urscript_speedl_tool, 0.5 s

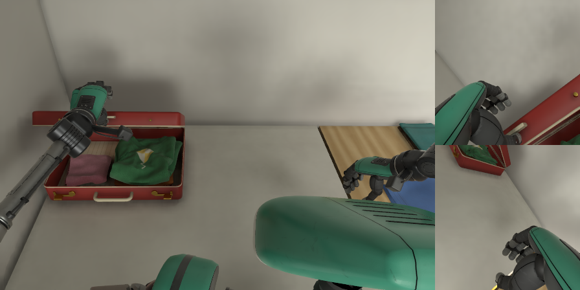R 378 632 567, 0 100 1, -59 -1 81, 30, tips 15 24 124, 21 69 125, 4 70 125, -13 70 122, -28 72 109. L -269 496 716, -6 73 68, -2 68 -73, 49, tips 15 -16 124, 21 -79 126, 4 -79 125, -13 -79 122, -28 -82 109. Base. Camera 769, 2 65 76, 100 -4 0

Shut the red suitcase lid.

speedl(in_tool([0.000, 0.000, 0.000, 0.00, 0.00, 0.00]), a=5) # right
rq_move(175) # right
set_thumb([0.000, 0.000, 0.000]) # right
set_index([0.000, 0.000, 0.000]) # right
set_middle([0.000, 0.000, 0.000]) # right
set_ring([0.000, 0.000, 0.000]) # right
set_little([0.000, 0.000, 0.000]) # right
speedl(in_tool([0.005, 0.087, 0.019, 0.00, 0.04, 0.03]), a=5) # left
rq_move(128) # left
set_thumb([0.000, 0.000, 0.000]) # left
set_index([0.000, 0.000, 0.000]) # left
set_middle([0.000, 0.000, 0.000]) # left
set_ring([0.000, 0.000, 0.000]) # left
set_little([0.000, 0.000, 0.000]) # left
set_base([0.000, 0.000, 0.000])
